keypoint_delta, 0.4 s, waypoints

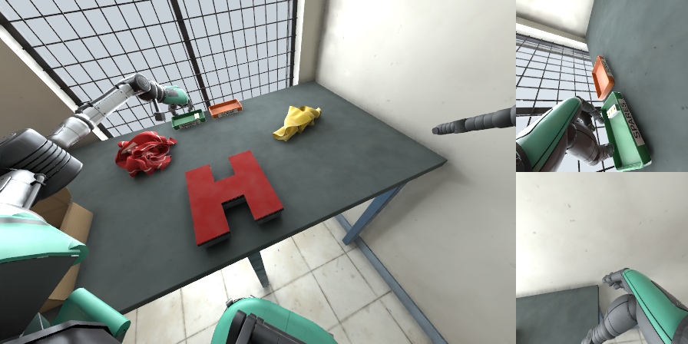R 308 169 207, -3 68 73, 100 0 4, 96, tips 15 -12 123, 21 106 124, 4 106 125, -13 107 122, -28 104 102. L -350 352 663, -32 82 48, -84 0 -55, 23, tips 15 -20 124, 15 -73 126, 6 -44 74, -10 -40 66, -22 -39 60. Base. Head 22 36. Camera 405, -7 76 65, 100 9 0

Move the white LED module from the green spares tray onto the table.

R500500500 L538499507500500503510500504t500500500i500500500m500500500r500500500l500500500 B500500500
